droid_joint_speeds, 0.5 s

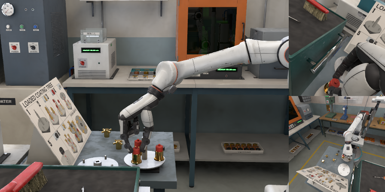R joints 12 10 98 19 53 -52, 669 -6 94, -4 20 -98, 98 20 0, 9, tips 21 45 176, 23 86 178, 10 64 89, -14 61 79, -31 59 72. Torso joints 383. Base. Camera 567 1136 588, 6 -96 -26, -100 -6 0

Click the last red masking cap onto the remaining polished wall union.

[0.00, 0.01, 0.04, 0.04, -0.05, -0.02, 1.00, 0.000, 0.000, 0.000, 0.000, 0.000, 0.000, 0.000, 0.000, 0.000, 0.000, 0.000, 0.000, 0.000, 0.000, 0.000, 0.000, 0.000, 0.000, 0.000]
